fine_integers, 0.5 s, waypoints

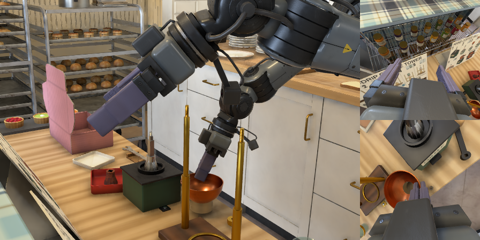R 212 -313 76, 44 8 -89, -15 -97 -17, 6. L 453 159 404, 75 -16 -64, -21 -98 0, 94. Base. Camera 469 706 564, -18 -93 -31, -98 19 1
21236,-31325,7600,-29213,2847,-6734,625,45340,15874,40379,27581,-2918,12821,9400,0,0,0

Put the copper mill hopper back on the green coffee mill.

23674,-33445,24640,-29072,6783,-7051,0,45354,15857,40394,27578,-2915,12826,9400,-1,4,-1
